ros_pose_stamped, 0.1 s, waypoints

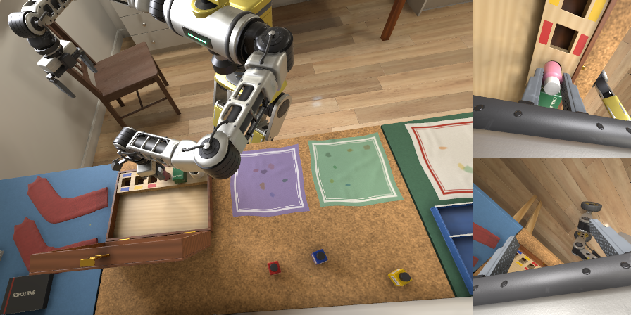R 400 -340 270, 0 0 -100, -95 -31 0, 110. L 442 23 74, 0 -1 -100, -62 -78 0, 28. Base. Camera 451 545 793, -26 -42 -87, -66 73 -16
right_pose: {position: {x: 0.4002, y: -0.3401, z: 0.2703}, orientation: {x: -0.810, y: 0.586, z: 0.002, w: 0.000}}
right_gripper: {position: 0.1100}
left_pose: {position: {x: 0.4415, y: 0.0230, z: 0.0742}, orientation: {x: 0.944, y: -0.331, z: 0.001, w: 0.003}}
left_gripper: {position: 0.0281}
base: {forward: 0.0000, left: 0.0000, turn_left: 0.000}

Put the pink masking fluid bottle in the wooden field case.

right_pose: {position: {x: 0.4004, y: -0.3398, z: 0.2701}, orientation: {x: -0.810, y: 0.586, z: 0.002, w: 0.000}}
left_pose: {position: {x: 0.4409, y: 0.0230, z: 0.0554}, orientation: {x: 0.942, y: -0.335, z: 0.000, w: 0.002}}
left_gripper: {position: 0.0202}
base: {forward: 0.0006, left: 0.0001, turn_left: 0.000}
